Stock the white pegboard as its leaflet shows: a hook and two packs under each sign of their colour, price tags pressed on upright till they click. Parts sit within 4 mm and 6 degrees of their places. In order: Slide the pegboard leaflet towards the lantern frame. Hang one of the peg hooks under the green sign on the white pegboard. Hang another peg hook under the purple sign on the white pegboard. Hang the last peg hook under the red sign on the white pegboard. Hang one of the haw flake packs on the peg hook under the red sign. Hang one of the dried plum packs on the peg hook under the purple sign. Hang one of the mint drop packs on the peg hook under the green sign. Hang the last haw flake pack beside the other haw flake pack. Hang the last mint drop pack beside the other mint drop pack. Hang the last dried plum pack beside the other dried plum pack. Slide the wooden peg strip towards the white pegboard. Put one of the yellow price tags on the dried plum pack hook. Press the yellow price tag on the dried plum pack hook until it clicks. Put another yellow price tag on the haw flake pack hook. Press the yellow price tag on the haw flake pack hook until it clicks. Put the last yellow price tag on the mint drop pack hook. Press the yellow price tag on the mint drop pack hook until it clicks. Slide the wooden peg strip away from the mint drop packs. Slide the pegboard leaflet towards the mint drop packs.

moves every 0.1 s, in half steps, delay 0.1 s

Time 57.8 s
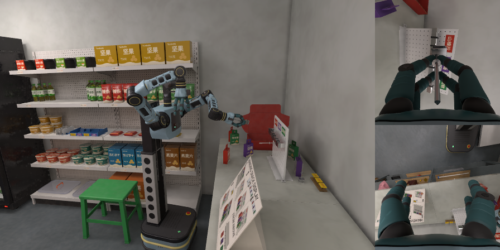C515 R491563562500600500533500595112t519434631i519566631m481566631r481434631e423540572 L596599627594532511532405504000t519506631i519490631m481493630r481506630e541562696

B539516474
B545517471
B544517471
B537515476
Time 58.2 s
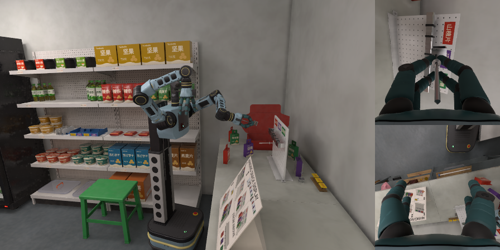C515 R501563560500600500539500592112t519434631i519566631m481566631r481434631e431540575 L611600618594533504533406502000t519506631i519490631m481493630r481506630e558562691

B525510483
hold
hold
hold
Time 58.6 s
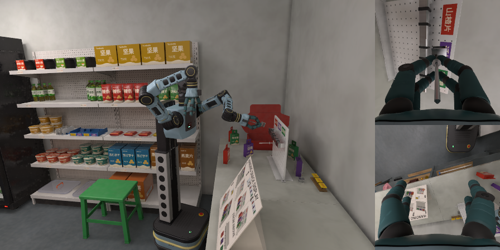C515 R507563558499600500543500590112t519434631i519566631m481566631r481434631e437540576 L618600611594533500533406500000t519506631i519490631m481493630r481506630e571562685

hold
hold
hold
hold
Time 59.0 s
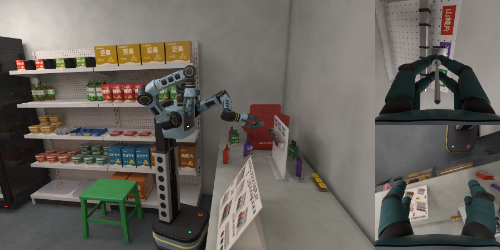C515 R505563558500600500543500590112t519434631i519566631m481566631r481434631e438540576 L616599611595532500532405501000t519506631i519490631m481493630r481506630e570562685

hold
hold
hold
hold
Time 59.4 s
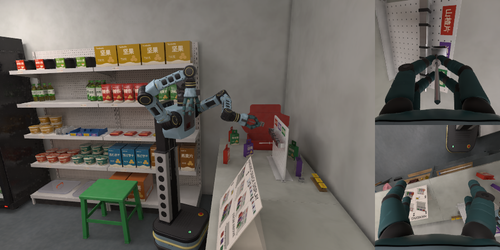C515 R505563558500600500543500590112t519434631i519566631m481566631r481434631e438540576 L616599611595532500532405501000t519506631i519490631m481493630r481506630e570562686

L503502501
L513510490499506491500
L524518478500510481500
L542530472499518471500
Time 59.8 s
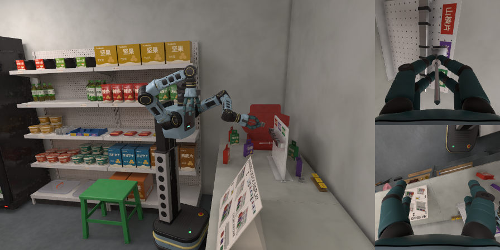C515 R505563558500600500543500590112t519434631i519566631m481566631r481434631e438540576 L618600610595530499530405500000t519506631i519490631m481493630r481506630e570563685

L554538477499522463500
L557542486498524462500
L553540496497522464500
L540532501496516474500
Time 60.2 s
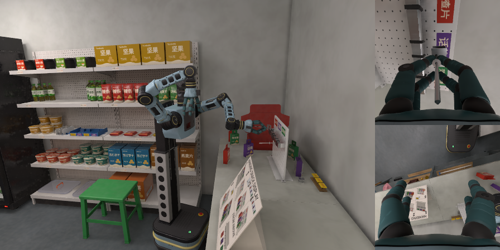C515 R505564558500600500543500590112t519434631i519566631m481566631r481434631e438540576 L626605606598514489513401499000t519506631i519490631m481493630r481506630e571568683

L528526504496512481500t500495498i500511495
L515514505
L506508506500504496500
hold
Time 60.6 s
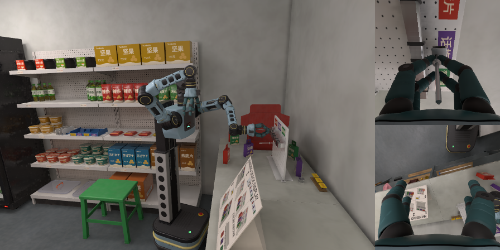C515 R505563558500600500543500590112t519434631i519566631m481566631r481434631e438540576 L632610606598500481500400500000t519507631i519490631m481493630r481506630e573572683

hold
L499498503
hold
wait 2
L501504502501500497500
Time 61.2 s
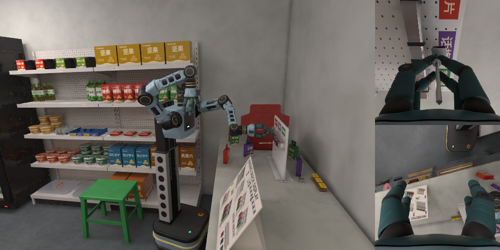C515 R505563558500600500543500590112t519434631i519566631m481566631r481434631e438540576 L632611606598500481500400500000t519507631i519490631m481493630r481506630e573572683

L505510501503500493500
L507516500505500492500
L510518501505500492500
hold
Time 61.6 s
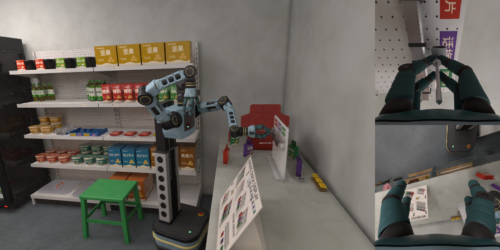C515 R505563558500600500543500590112t519434631i519566631m481566631r481434631e438540576 L633612605598498481497400498000t519507631i519490631m481493630r481506630e573574682

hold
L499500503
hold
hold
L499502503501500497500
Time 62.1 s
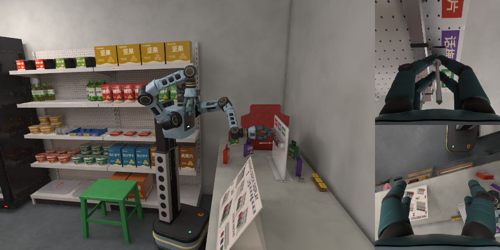C515 R505563558500600500543500590112t519434631i519566631m481566631r481434631e438540576 L634614605598496481496400497000t519507631i519490631m481493630r481506630e573576681

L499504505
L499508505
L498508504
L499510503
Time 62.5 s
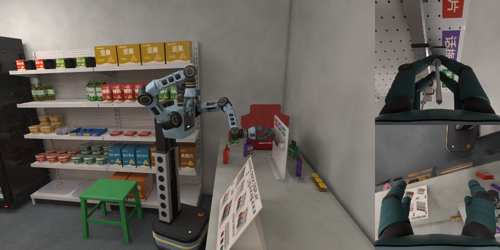C515 R505563558500600500543500590112t519434631i519566631m481566631r481434631e438540576 L634614605598495481495400497000t519507631i519490631m481493630r481506630e573576681

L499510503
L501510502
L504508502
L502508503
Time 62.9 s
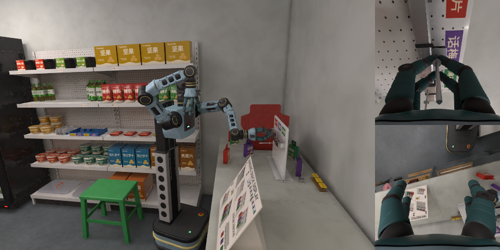C515 R505563558500600500543500590112t519434631i519566631m481566631r481434631e438540576 L634617605598495481495400497000t519507631i519490631m481493630r481506630e573578680

L500512504
L498518504
L499526503t500496499i500507498m500504499r500497499
L499528503m500503499
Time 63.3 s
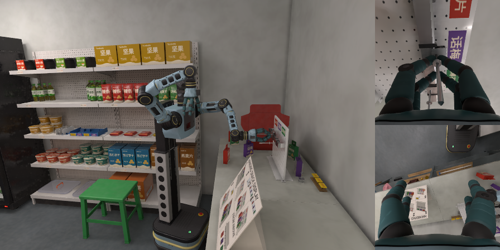C515 R505563558500600500543500590112t519434631i519566631m481566631r481434631e438540576 L634618605598495481495400497000t519507631i519490631m481493630r481506630e573579680

L498528504
L498520504
Li500507497
hold
